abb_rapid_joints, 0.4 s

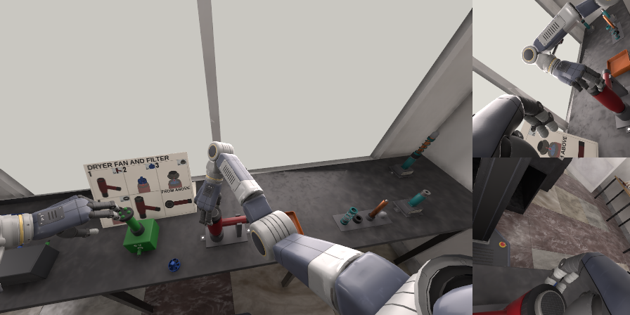R joints -21 52 1 40 30 -114 -120, 469 24 192, 0 0 -100, -85 53 0, 52, tips 15 13 124, 24 80 125, 6 80 126, -10 43 56, -22 42 51. L joints 103 71 -90 106 120 -62 -74, 396 306 344, 31 -22 -93, -42 84 -34, 50, tips 15 -14 125, 23 -79 125, 6 -80 125, -10 -40 66, -21 -39 59. Torso joints 706. Base. Camera 115 -10 812, 71 -10 -69, -14 -99 0
T_ROB_R: MoveAbsJ [-21.1,52.4,1.4,40.0,30.4,-113.6,-120.4], vmax, fine, tool0;
T_ROB_R: g_MoveTo 52.0;
T_ROB_R: Set_thumb [15.1,13.1,124.4];
T_ROB_R: Set_index [24.1,80.2,125.4];
T_ROB_R: Set_middle [6.4,79.8,125.6];
T_ROB_R: Set_ring [-10.3,43.2,55.8];
T_ROB_R: Set_little [-22.0,41.7,51.0];
T_ROB_L: MoveAbsJ [102.9,70.5,-89.9,105.8,120.0,-61.8,-74.4], vmax, fine, tool0;
T_ROB_L: g_MoveTo 49.8;
T_ROB_L: Set_thumb [14.9,-14.4,124.5];
T_ROB_L: Set_index [23.5,-78.9,125.2];
T_ROB_L: Set_middle [6.1,-79.5,124.9];
T_ROB_L: Set_ring [-10.1,-39.8,65.7];
T_ROB_L: Set_little [-21.0,-39.5,59.2];
Set_torso [706.4];
Set_base [0.0,0.0,0.0];

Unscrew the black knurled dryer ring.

T_ROB_R: MoveAbsJ [-22.0,57.8,-3.6,30.9,29.1,-115.5,-133.4], vmax, fine, tool0;
T_ROB_R: g_MoveTo 59.1;
T_ROB_R: Set_thumb [15.5,9.2,124.4];
T_ROB_R: Set_index [24.1,84.8,125.4];
T_ROB_R: Set_middle [6.0,84.1,125.7];
T_ROB_R: Set_ring [-10.4,43.5,55.4];
T_ROB_R: Set_little [-21.6,41.7,51.1];
T_ROB_L: MoveAbsJ [102.9,70.6,-89.9,105.9,119.9,-61.8,-74.3], vmax, fine, tool0;
T_ROB_L: g_MoveTo 50.0;
T_ROB_L: Set_thumb [15.5,-13.9,124.0];
T_ROB_L: Set_index [23.5,-79.0,125.2];
T_ROB_L: Set_middle [6.0,-79.6,124.9];
T_ROB_L: Set_ring [-10.1,-39.9,65.5];
T_ROB_L: Set_little [-20.6,-39.5,59.4];
Set_base [-0.1,-0.1,0.0];
